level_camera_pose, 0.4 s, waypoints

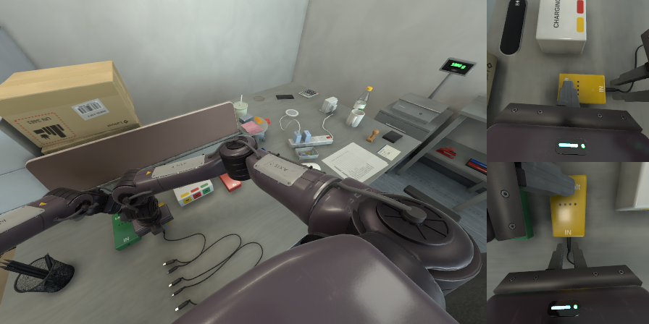R -311 628 233, -13 99 7, 81 6 59, 18. L -367 624 318, 50 81 32, 51 3 -86, 0. Base. Camera 665, 0 73 68, 100 0 0
R422657308487599507581506559018 L408656329550581532551503414000 B500500500

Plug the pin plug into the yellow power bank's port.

R432646312470593477559537571023 L408643325541587527551502414015
